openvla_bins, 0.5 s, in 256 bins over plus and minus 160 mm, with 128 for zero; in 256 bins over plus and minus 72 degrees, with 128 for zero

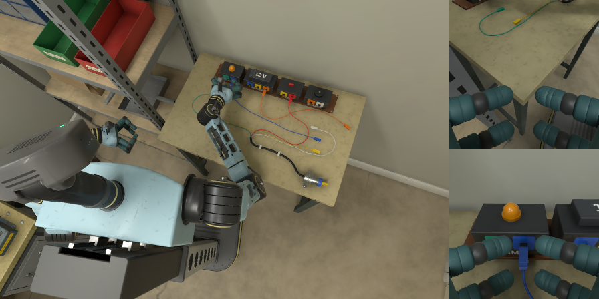R 25 -279 1067, 38 -70 61, 92 31 -22, 18, tips 19 -17 109, 19 17 109, -19 17 109, -19 -17 109. L -334 -60 1008, 85 -9 52, 29 90 -33, 17, tips 19 17 109, 19 -17 109, -19 -17 109, -19 17 109. Base. Camera 983, -13 -30 -94

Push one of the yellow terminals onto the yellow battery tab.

105 152 113 109 112 89 41 128 128 128 128 128 128 128 128 128 128 128 128 128 128 128 128 128 128 40 128 128 128 128 128 128 128 128 128 128 128 128 128 128 128
